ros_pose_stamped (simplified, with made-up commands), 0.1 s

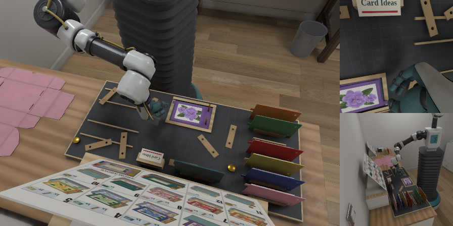R 332 -418 79, 21 78 -59, -36 -49 -79, 13, tips 15 33 124, 24 61 125, 6 61 125, -10 40 66, -22 39 60. Base. Camera 621 -739 725, -34 41 -85, 80 60 -3
pose: {position: {x: 0.3320, y: -0.4176, z: 0.0793}, orientation: {x: -0.864, y: 0.215, z: -0.007, w: 0.455}}
gripper: {position: 0.0132}
thumb: {thumb_x: 0.0152, thumb_y: 0.0327, thumb_z: 0.1243}
index: {index_x: 0.0238, index_y: 0.0608, index_z: 0.1252}
middle: {middle_x: 0.0061, middle_y: 0.0609, middle_z: 0.1254}
ring: {ring_x: -0.0099, ring_y: 0.0402, ring_z: 0.0660}
little: {little_x: -0.0216, little_y: 0.0391, little_z: 0.0598}
base: {forward: 0.0000, left: 0.0000, turn_left: 0.000}

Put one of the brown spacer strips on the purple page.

pose: {position: {x: 0.3350, y: -0.4235, z: 0.0792}, orientation: {x: -0.885, y: 0.170, z: 0.000, w: 0.433}}
gripper: {position: 0.0000}
thumb: {thumb_x: 0.0157, thumb_y: 0.0421, thumb_z: 0.1213}
index: {index_x: 0.0233, index_y: 0.0569, index_z: 0.1242}
middle: {middle_x: 0.0061, middle_y: 0.0560, middle_z: 0.1234}
ring: {ring_x: -0.0099, ring_y: 0.0403, ring_z: 0.0658}
little: {little_x: -0.0210, little_y: 0.0391, little_z: 0.0589}
